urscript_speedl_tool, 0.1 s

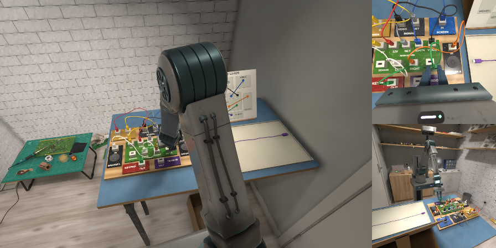R -70 636 551, -7 85 53, 97 -5 22, 16. Base. Head -16 43. Camera 1552, 0 68 73, 100 0 0

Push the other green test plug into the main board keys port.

speedl(in_tool([0.009, -0.032, 0.105, 0.02, 0.11, 0.16]), a=5)
rq_move(255)
set_base([0.000, 0.000, 0.00])
set_head([0.00, 0.00])
